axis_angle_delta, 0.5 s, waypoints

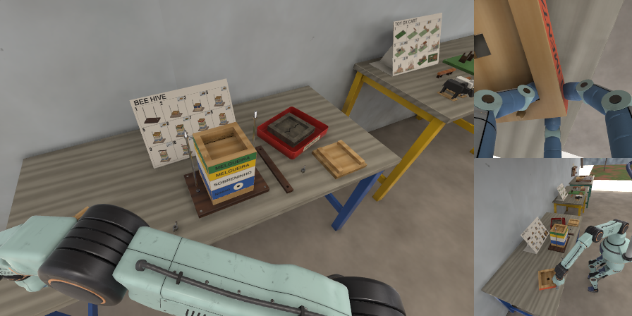R 476 477 809, 16 -7 -99, -89 41 -17, 22, tips 0 -20 146, 17 9 145, -17 9 145. Base. Camera 39 168 1521, 57 -37 -74, -54 -84 0

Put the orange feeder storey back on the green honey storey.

position: -0.1 -8.5 11.2; rotation: -0.17 -0.18 -0.97 3.0; gripper: 0.7; thumb: 0.0 2.8 -1.7; index: -3.1 -1.7 -2.2; middle: 3.2 -1.8 -2.3
base: 0.0 0.0 0.0
